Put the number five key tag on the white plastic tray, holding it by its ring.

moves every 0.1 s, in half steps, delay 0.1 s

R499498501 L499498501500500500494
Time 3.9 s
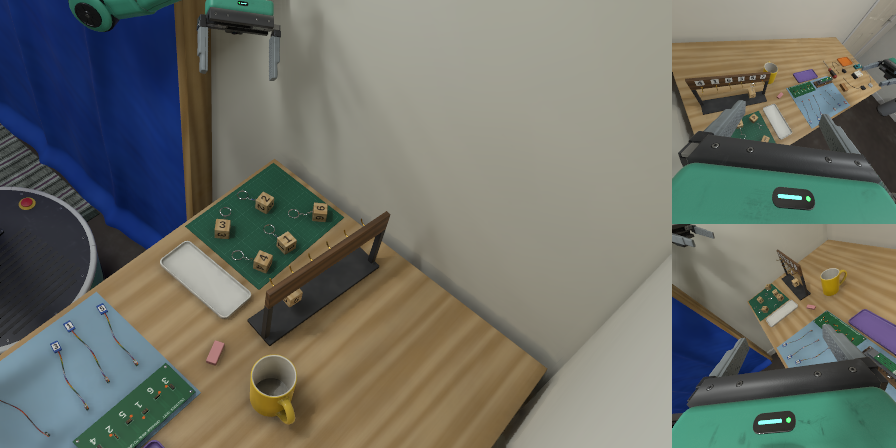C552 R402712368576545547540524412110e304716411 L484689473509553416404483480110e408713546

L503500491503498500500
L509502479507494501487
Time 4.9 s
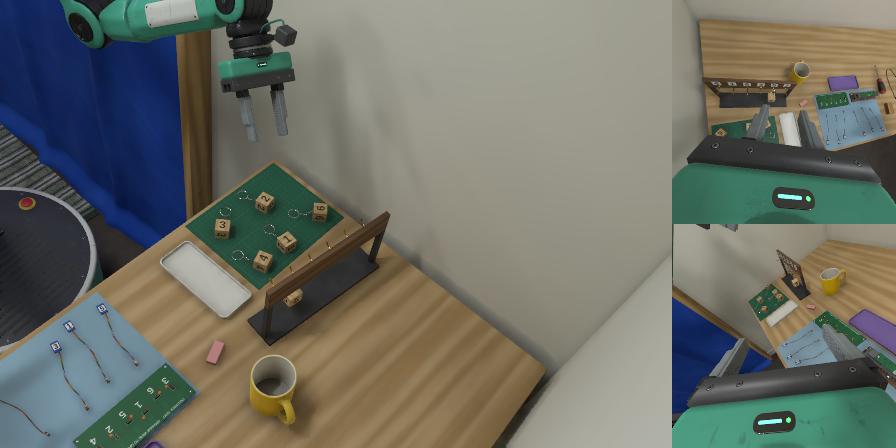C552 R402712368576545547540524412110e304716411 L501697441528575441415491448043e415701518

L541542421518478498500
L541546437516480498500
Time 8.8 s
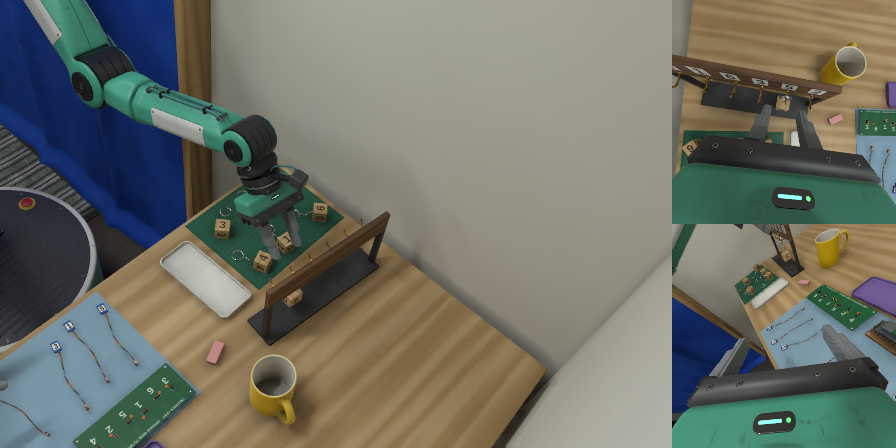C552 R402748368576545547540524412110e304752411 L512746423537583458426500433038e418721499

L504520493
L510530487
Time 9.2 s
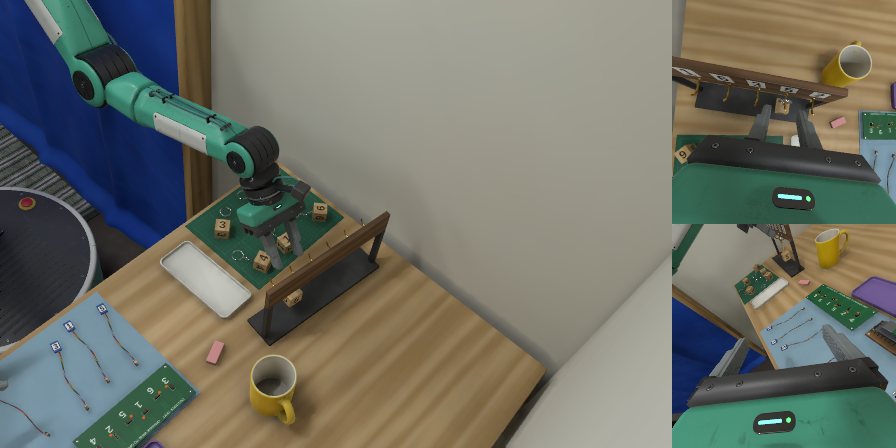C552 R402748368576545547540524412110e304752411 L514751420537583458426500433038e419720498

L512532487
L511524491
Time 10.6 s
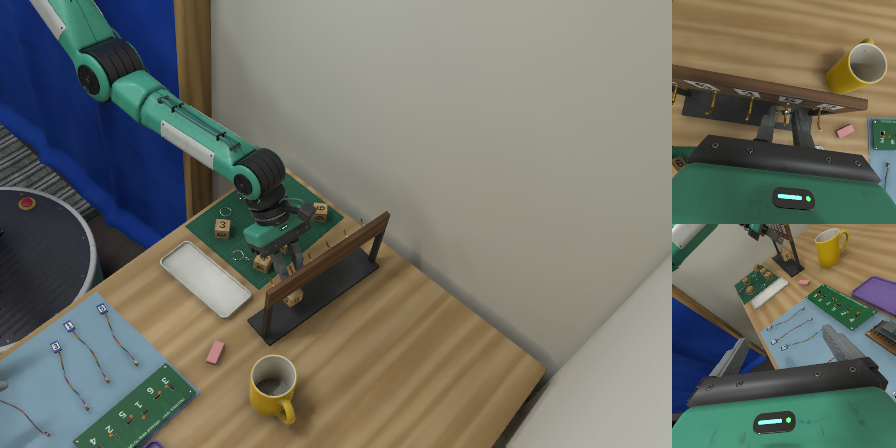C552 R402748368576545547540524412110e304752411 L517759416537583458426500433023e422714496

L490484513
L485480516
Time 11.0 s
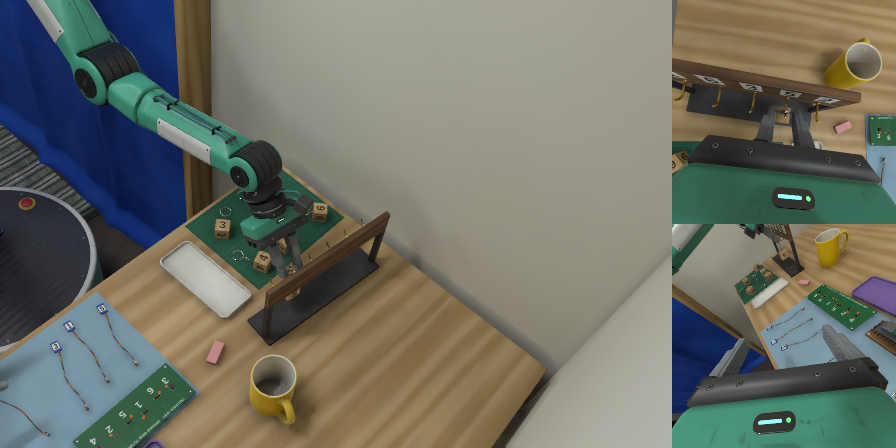C552 R402748368576545547540524412110e304752411 L514756419537583458426500433023e420718497

L479480522
L477482525
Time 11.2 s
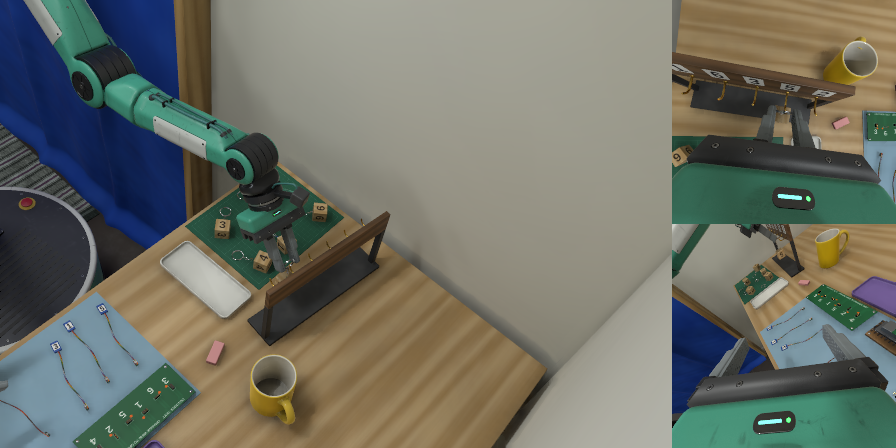C552 R402748368576545547540524412110e304752411 L513754421537583458426500433023e418720498

L478482526
L481486523e492518514
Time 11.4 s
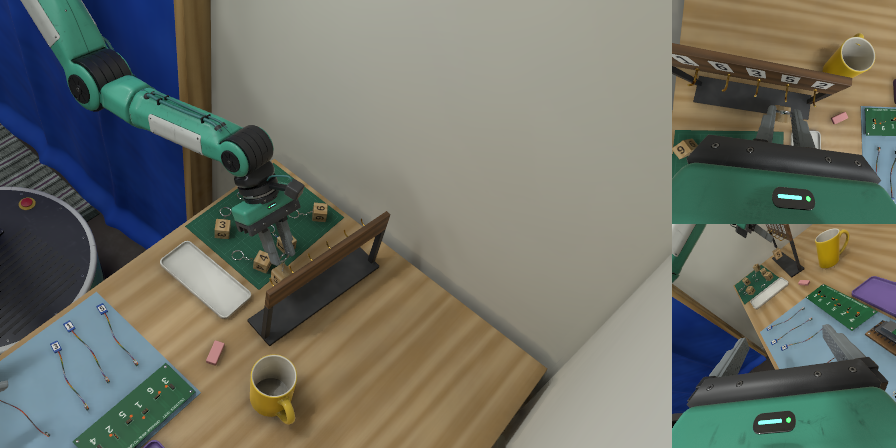C552 R402748368576545547540524412110e304752411 L510752423538583458426500433023e416724499

L485492516
hold
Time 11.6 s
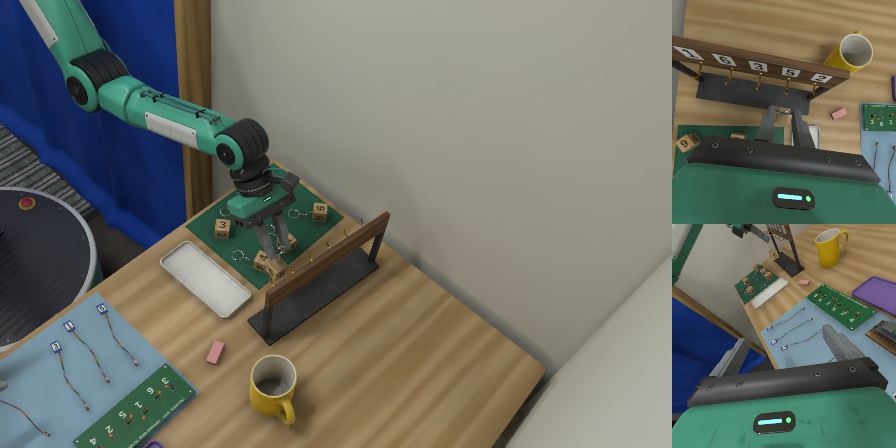C552 R402748368576545547540524412110e304752411 L508750425538583459426500433023e414726501

L499498504
hold
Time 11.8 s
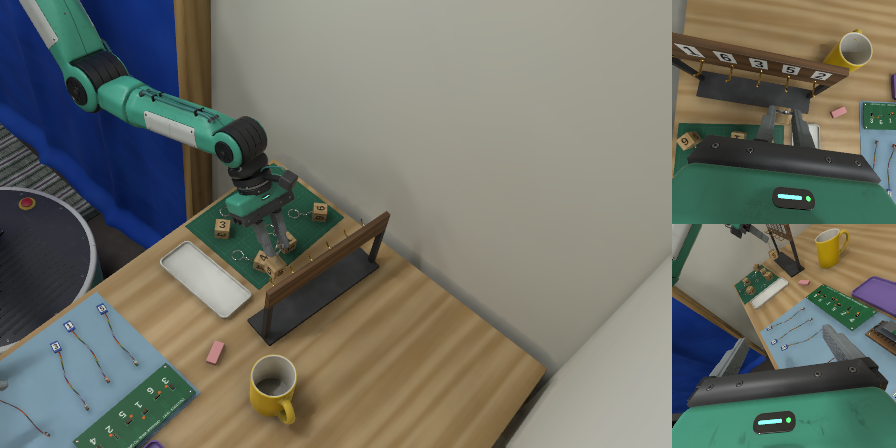C552 R402748368576545547540524412110e304752411 L508750426537583458426500433023e414727501

hold
hold
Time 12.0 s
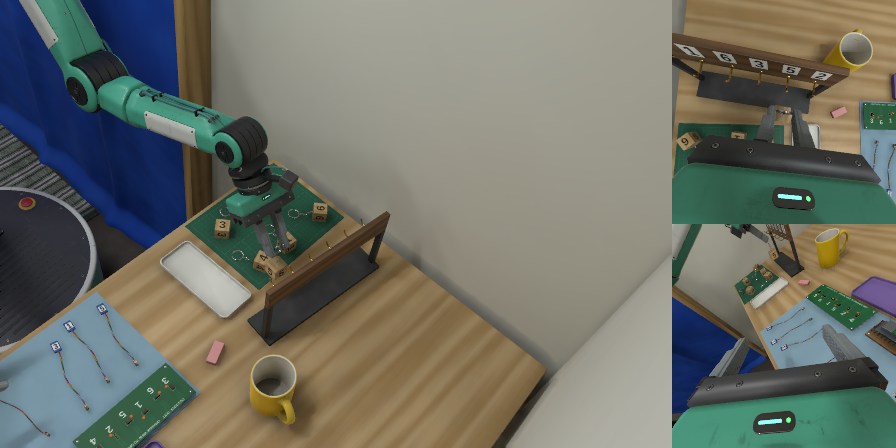C552 R402748368576545547540524412110e304752411 L508750426537583459426500433023e414727501

L486500500500502500500
L472506495500504500500
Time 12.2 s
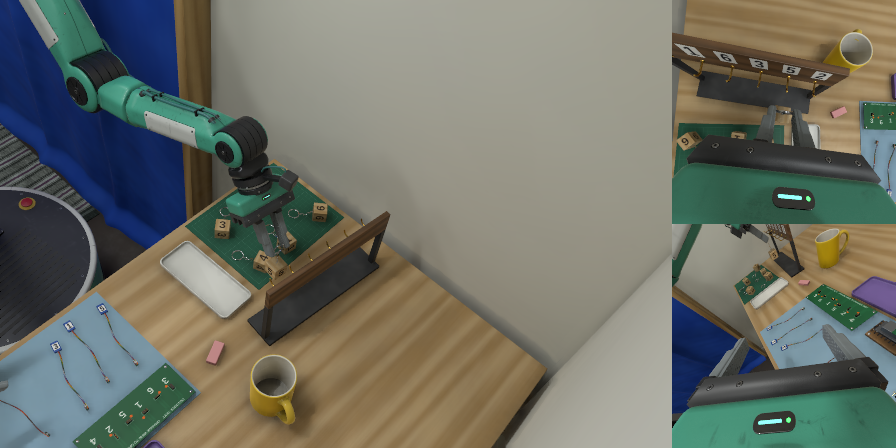C552 R402748368576545547540524412110e304752411 L508750426537583458426500433023e414727501

L454510490501506501500
L442512486501510501500
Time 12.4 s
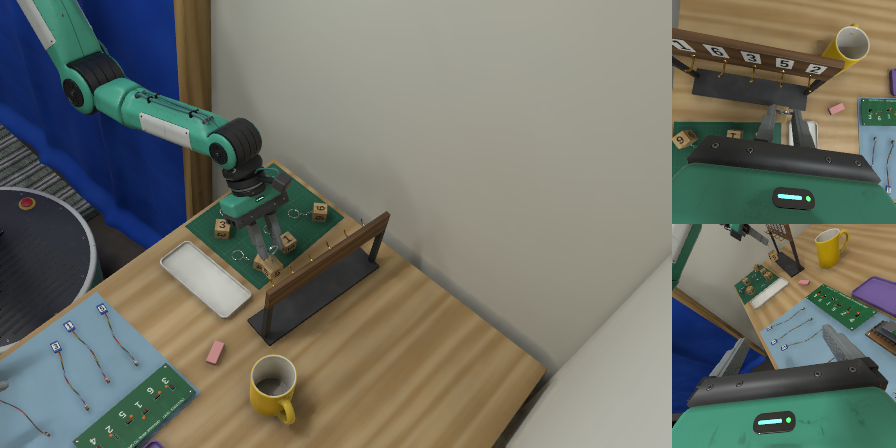C552 R402748368576545547540524412110e304752411 L504751425536583458424500434023e412729501

L430520484501512501500
L429528485503512503500
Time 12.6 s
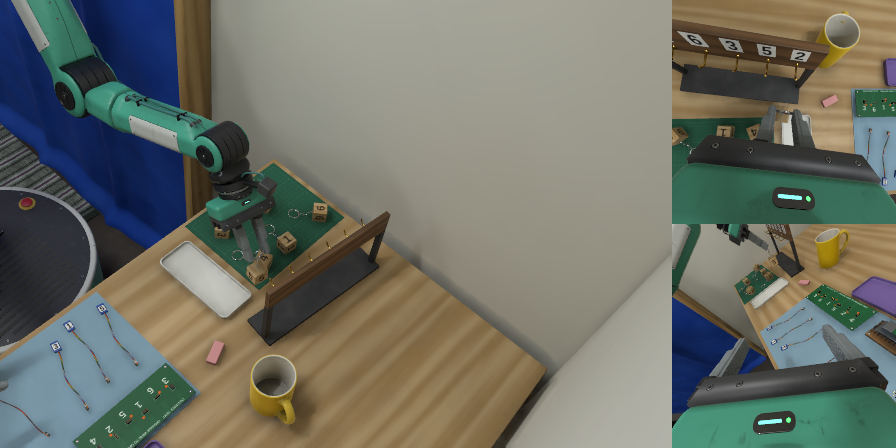C552 R402748368576545547540524412110e304752411 L497753423534584457422500438023e408731501

L440532488503510503500
L456538491501506501500
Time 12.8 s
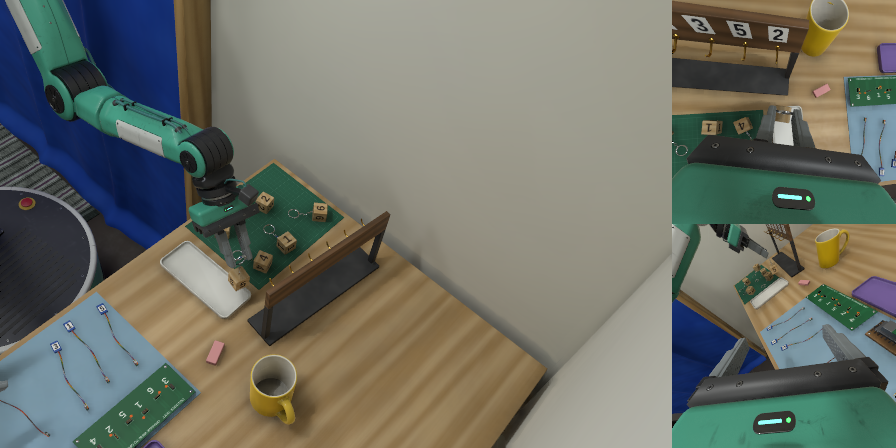C552 R402748368576545547540524412110e304752411 L489757421532585457419500441023e403734501

L473544497500504500500e485516510
L486548503e492514514
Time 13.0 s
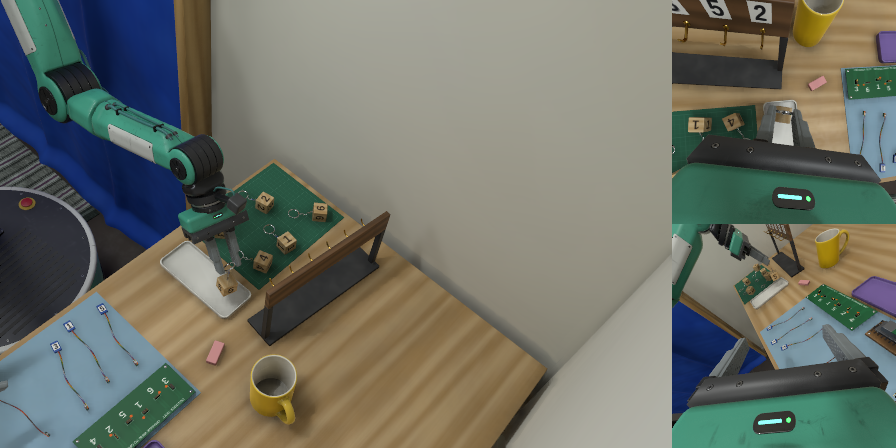C552 R402748368576545547540524412110e304752411 L485761420531585457418500443023e399736501

L486542515
L477532522
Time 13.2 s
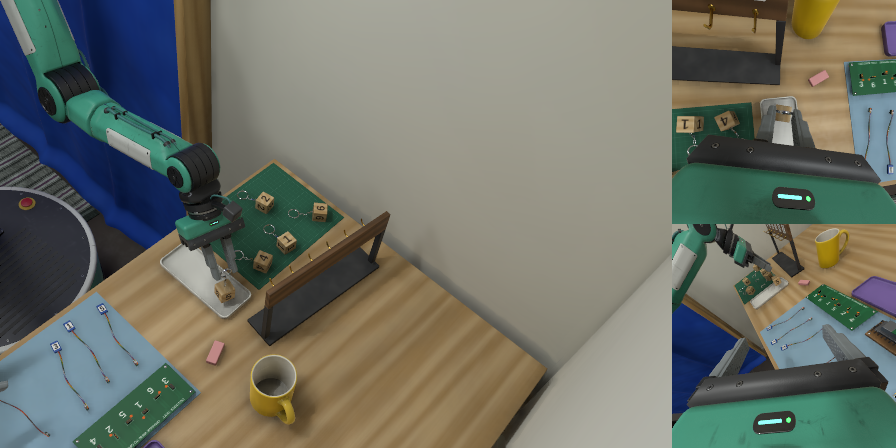C552 R402748368576545547540524412110e304752411 L484767421530585457418500443023e398738503

L470522529
L467518532
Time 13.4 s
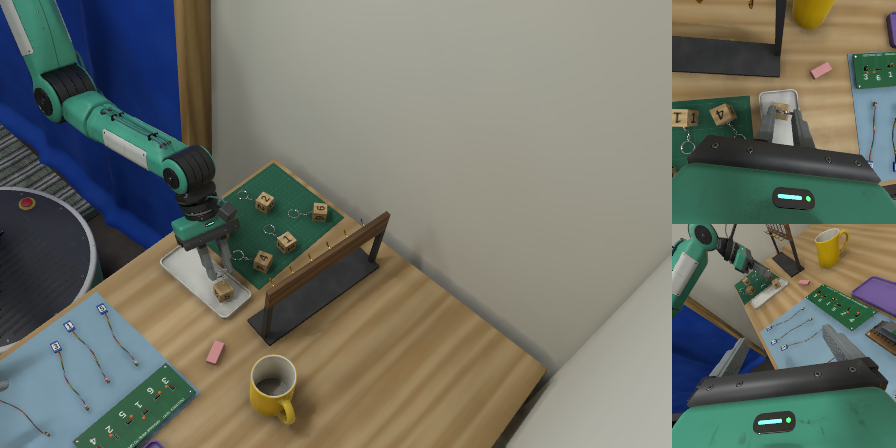C552 R402748368576545547540524412110e304752411 L481770423531585456418500443023e395741505

L468520531e480526533
L470524529e484524537
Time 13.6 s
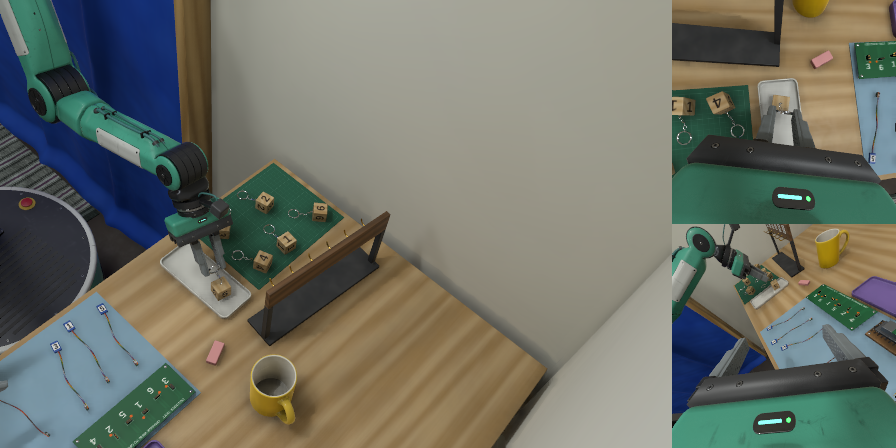C552 R402748368576545547540524412110e304752411 L478772427531585456418501443023e391744508

L473526529e481522532
L472524526e485520533
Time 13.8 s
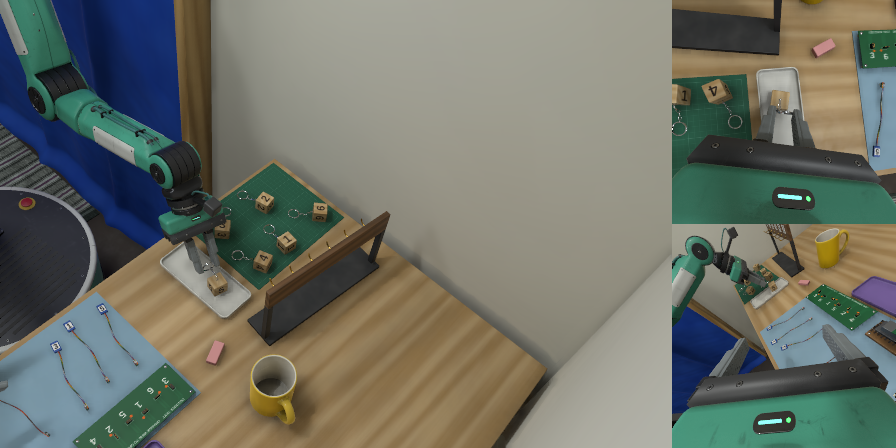C552 R402748368576545547540524412110e304752411 L475775430531585457418501443023e389747512

L475526523e488516530
L479526522e484514523
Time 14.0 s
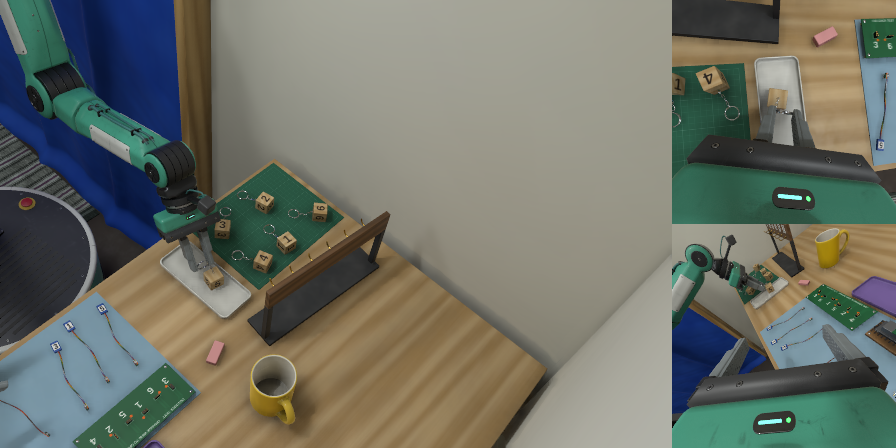C552 R402748368576545547540524412110e304752411 L472778432531585457418501443023e387749516

L482522519e483510515
L483524515e488508510
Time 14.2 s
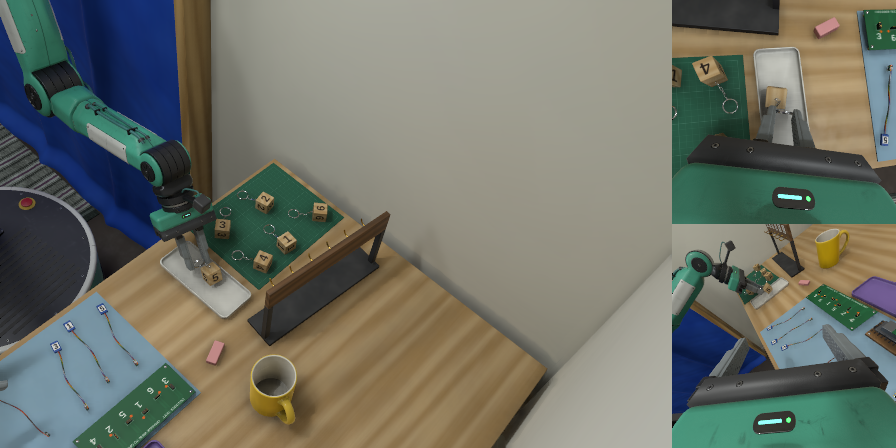C552 R402748368576545547540524412110e304752411 L470779434532584456418501443023e385751518

L493518507
hold
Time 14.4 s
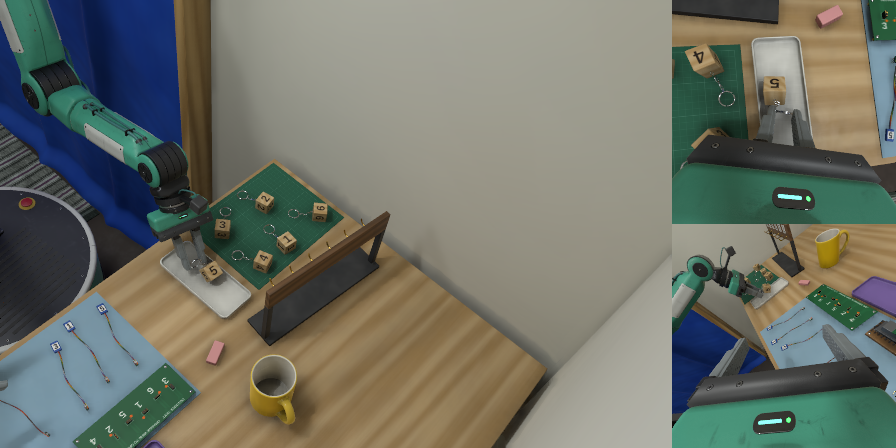C552 R402748368576545547540524412110e304752411 L468783435531585457418501443023e383752520

hold
hold
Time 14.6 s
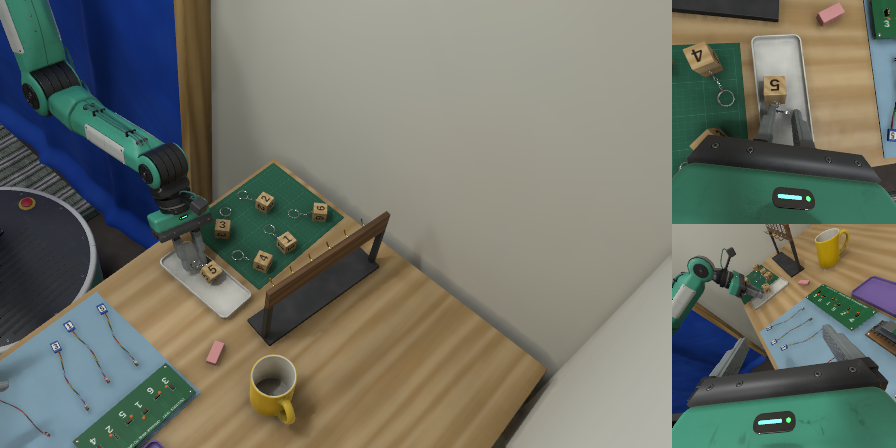C552 R402748368576545547540524412110e304752411 L469783435531585457418501443023e383752520

hold
hold
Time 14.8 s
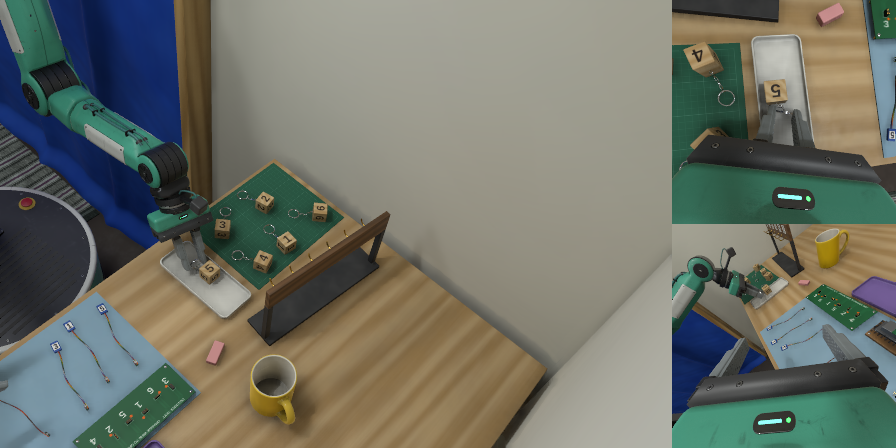C552 R402748368576545547540524412110e304752411 L468783436531585457418501443023e383752520

L500498500
hold
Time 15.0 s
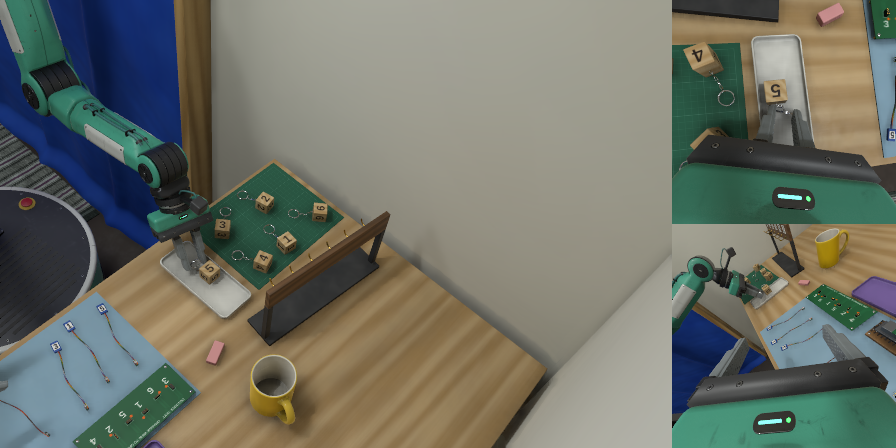C552 R402748368576545547540524412110e304752411 L469783435531585457418501443023e383752520

hold
hold
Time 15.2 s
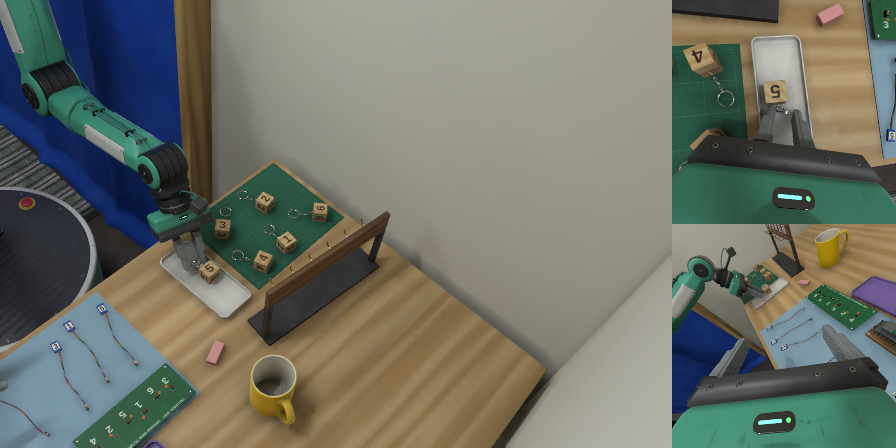C552 R402748368576545547540524412110e304752411 L469783435531585457418501443023e383752520

L499498501500500500514
hold
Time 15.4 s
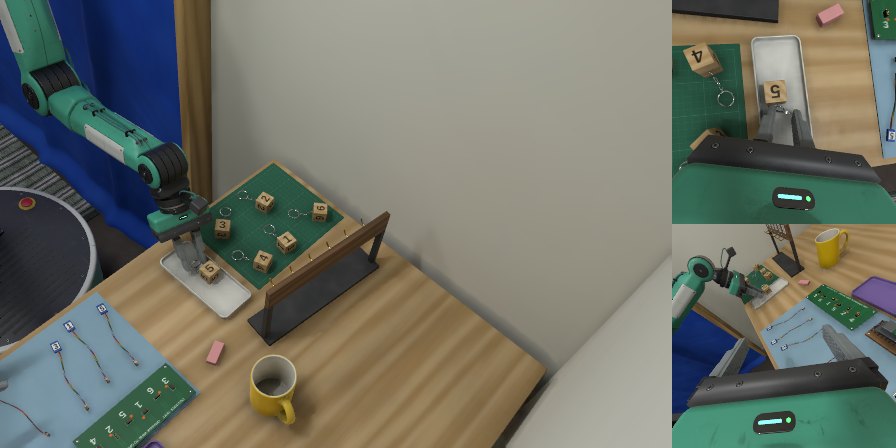C552 R402748368576545547540524412110e304752411 L469783435531585457418501443025e383752520

L500498503
hold
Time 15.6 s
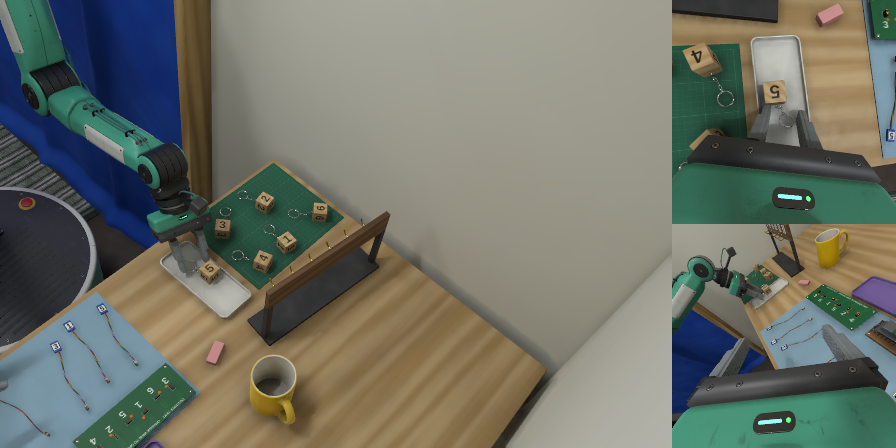C552 R402748368576545547540524412110e304752411 L468783435531585457418501443037e383752520

L499490504497500500500
L495474509496500499500
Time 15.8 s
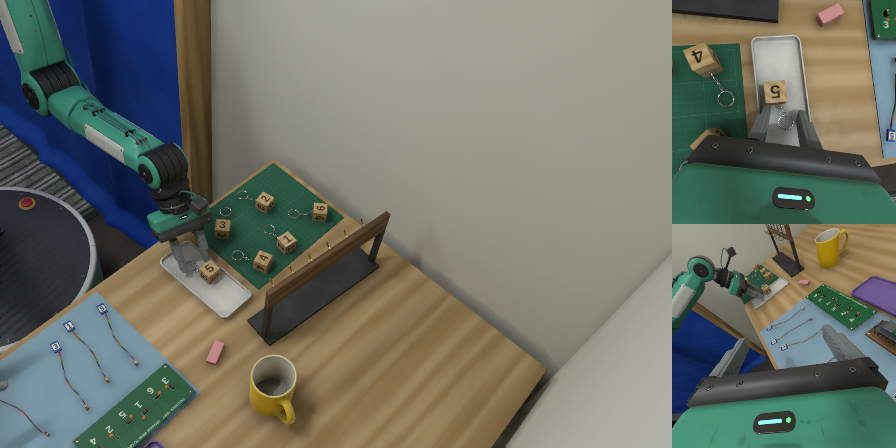C552 R402748368576545547540524412110e304752411 L469782435531585457418500443037e383752520

L490454513494500497524
L488438516491500495500
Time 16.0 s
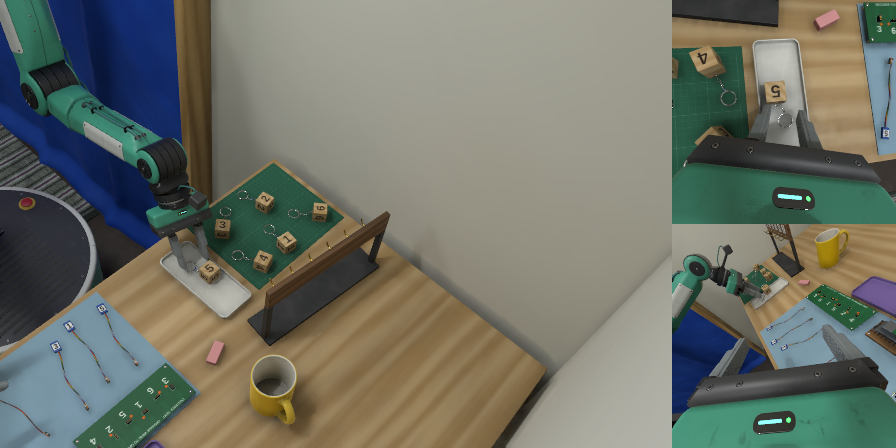C552 R402748368576545547540524412110e304752411 L468779436531584455418500443037e382752520

L486426520490500493540e490506513
L485422524491500495535e493506513
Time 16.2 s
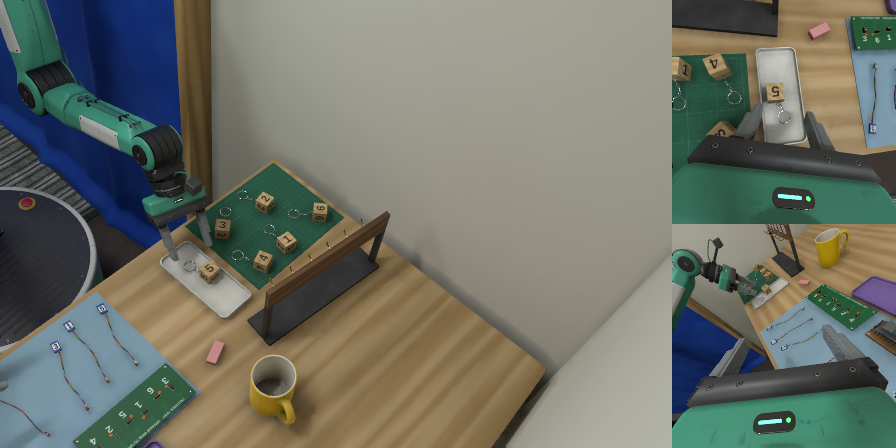C552 R402748368576545547540524412110e304752411 L466772438533581452418500443072e381753521

L487432523494500495527e496504507
L489452517496500496500e496502504
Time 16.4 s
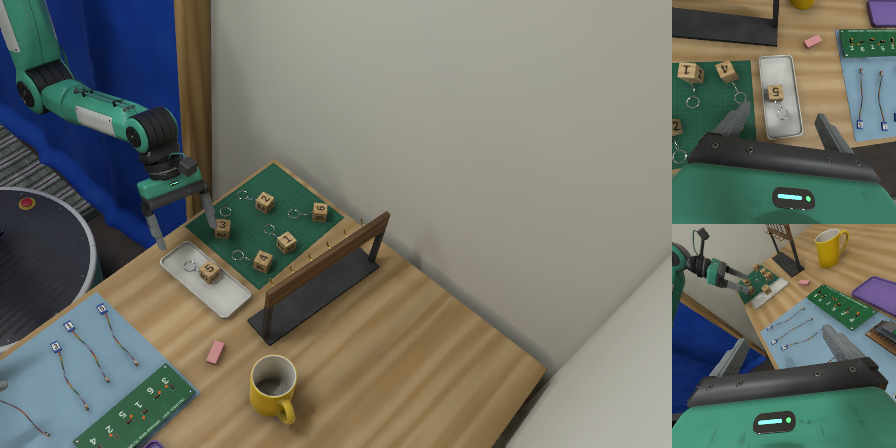C552 R402748368576545547540524412110e304752411 L465763440535579450418500443107e380754523

L493472510497500497500
L499488504
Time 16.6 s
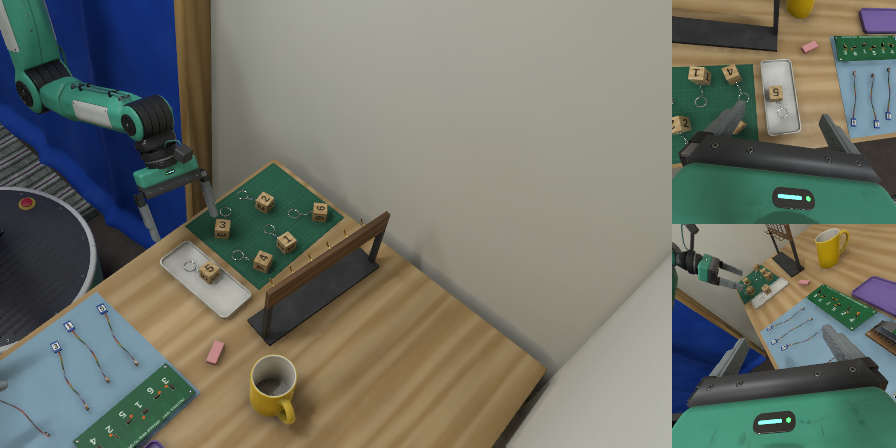C552 R402748368576545547540524412110e304752411 L464759442536578449418501443110e379754524

hold
hold
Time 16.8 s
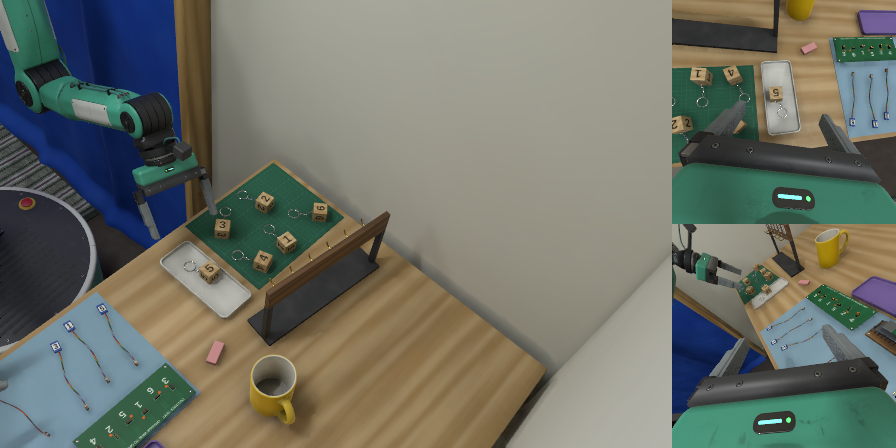C552 R402748368576545547540524412110e304752411 L464758442536578449418501443110e379754524

hold
hold
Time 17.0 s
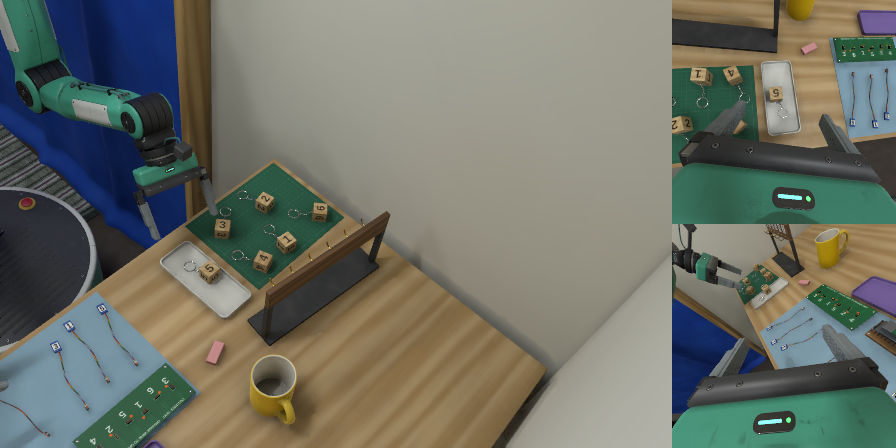C552 R402748368576545547540524412110e304752411 L464758442536578449418501443110e379754524

hold
hold
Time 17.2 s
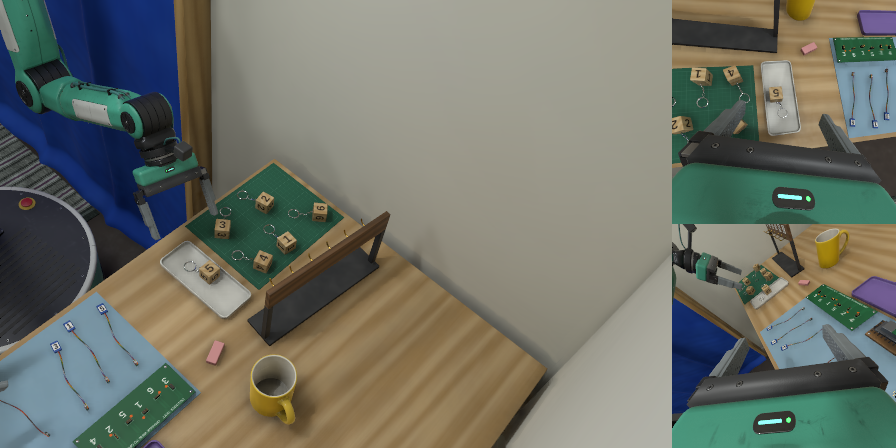C552 R402748368576545547540524412110e304752411 L464758442536578449418501443110e379754524

hold
hold
